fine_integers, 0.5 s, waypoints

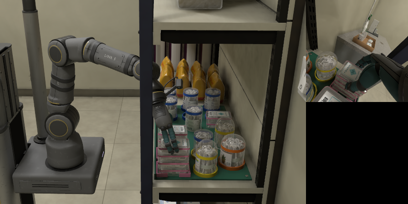R 439 -289 89, 35 0 -94, 1 -100 0, 51, tips 12 7 104, 17 71 105, 3 71 105. Base. Camera 399 -1247 631, -2 92 -40, 100 2 0
43933,-28912,8890,30904,231,5561,5112,1244,703,10443,1741,7063,10508,297,7087,10522,0,0,0

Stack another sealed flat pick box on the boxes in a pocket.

44423,-28654,10327,30905,230,5564,6751,1241,-206,10441,1745,8062,10509,292,8082,10520,4,-4,-1
